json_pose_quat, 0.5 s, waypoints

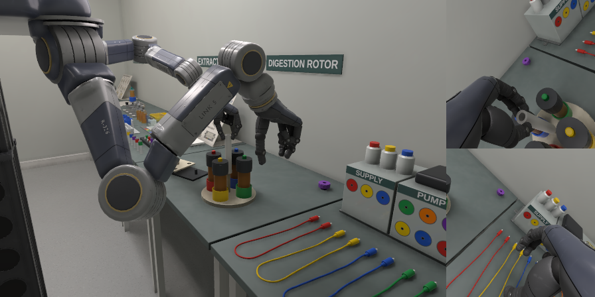R 452 -381 1032, 0 0 -100, 99 15 0, 57, tips 15 10 124, 24 83 125, 6 83 125, -10 40 66, -21 39 60. L 525 -53 996, 2 -2 -100, -95 32 -2, 14, tips 15 -33 124, 23 -63 126, 6 -62 125, -10 -43 56, -22 -42 51. Base. Camera 27 -891 1245, 48 83 -29, 87 -50 -1
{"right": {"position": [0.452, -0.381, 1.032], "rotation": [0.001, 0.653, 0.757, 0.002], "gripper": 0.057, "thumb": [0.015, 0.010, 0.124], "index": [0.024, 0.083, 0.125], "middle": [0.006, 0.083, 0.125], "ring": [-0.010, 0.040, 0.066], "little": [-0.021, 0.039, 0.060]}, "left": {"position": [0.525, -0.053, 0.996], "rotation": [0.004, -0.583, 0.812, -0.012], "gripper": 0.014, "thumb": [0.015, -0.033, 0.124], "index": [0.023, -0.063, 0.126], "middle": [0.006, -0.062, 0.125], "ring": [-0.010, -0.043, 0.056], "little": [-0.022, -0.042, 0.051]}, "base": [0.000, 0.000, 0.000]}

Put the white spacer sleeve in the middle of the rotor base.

{"right": {"position": [0.451, -0.380, 1.033], "rotation": [0.001, 0.656, 0.755, 0.000], "thumb": [0.014, 0.011, 0.124]}, "left": {"position": [0.525, -0.053, 0.932], "rotation": [0.003, -0.583, 0.813, -0.010], "gripper": 0.000, "thumb": [0.016, -0.045, 0.120], "index": [0.022, -0.054, 0.123], "middle": [0.006, -0.057, 0.123], "little": [-0.021, -0.041, 0.052]}}
